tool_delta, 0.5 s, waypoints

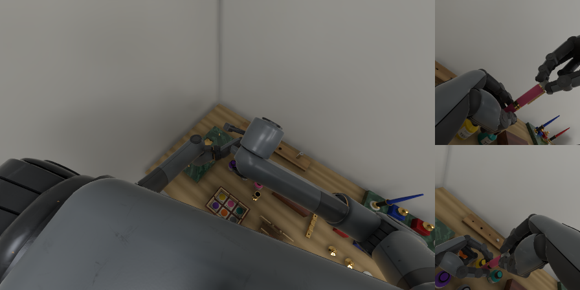R 145 497 294, 1 100 1, 58 -1 82, 5, tips 17 36 124, 24 57 125, 6 59 125, -14 43 56. L 144 586 296, 87 1 -50, -50 1 -87, 8, tips 17 -34 123, 25 -59 125, 6 -59 124, -14 -42 56. Base. Head 20 60. Camera 729, 0 87 50, 100 0 0

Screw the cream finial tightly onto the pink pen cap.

R499500500500500496502t500499500i500502500m500501500r500500500 L500500500500500500492t503479492i499514495m500508496r500501500 B500500500 E499499
